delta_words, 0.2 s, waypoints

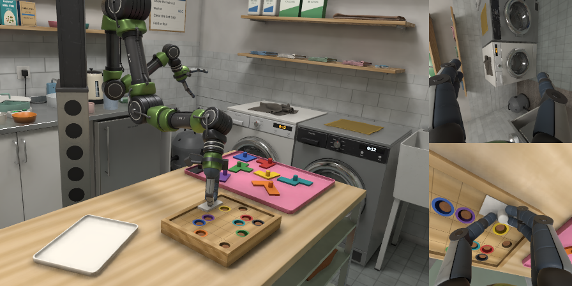R 22 486 1015, 1 100 5, 9 -6 99, 16, tips 0 -16 145, 12 16 146, -12 19 147. L -67 274 1991, 77 44 45, -38 90 -22, 126, tips 0 75 145, 12 -74 147, -12 -74 147. Base. Camera 548, 2 29 96, 100 -7 0

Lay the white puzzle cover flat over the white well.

R up 12 open 17t500490500i500508500m500506499 L right 0 B500500500
